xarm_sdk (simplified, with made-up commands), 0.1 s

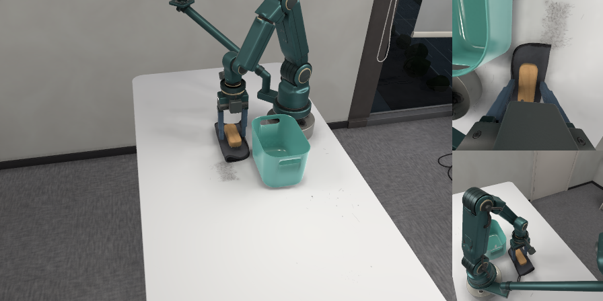R 159 -110 964, 0 0 -100, 72 -70 0, 54. Camera 1017 433 1709, -65 -43 -62, -55 83 0
arm.set_servo_cartesian([158.6, -109.5, 964.3, -179.8, 0.2, 45.8])
arm.set_gripper_position(572)

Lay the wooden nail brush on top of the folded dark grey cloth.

arm.set_servo_cartesian([158.4, -109.1, 1007.4, -179.8, 0.2, 45.8])
arm.set_gripper_position(629)
